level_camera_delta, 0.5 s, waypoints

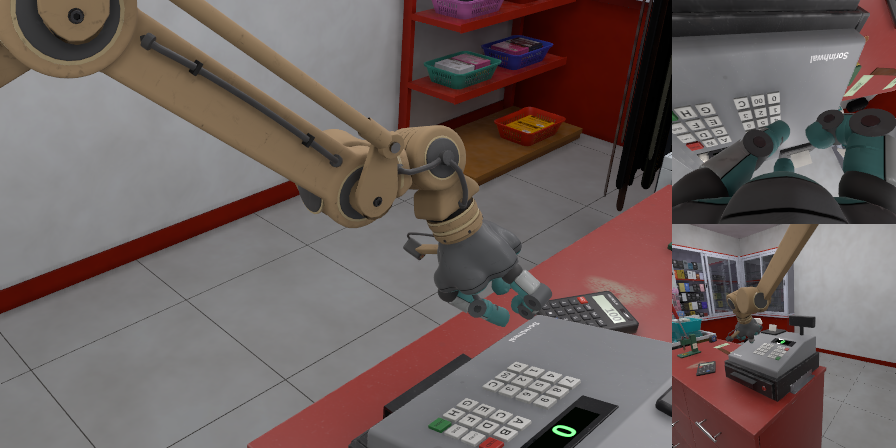R 202 536 729, 48 87 -12, 86 -44 26, 29, tips 0 -5 116, 30 17 96, -30 17 96. Camera 1662, 0 50 87, 100 0 0

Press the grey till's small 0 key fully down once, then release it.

R467424513500500500499t500501499i500500500m500500500
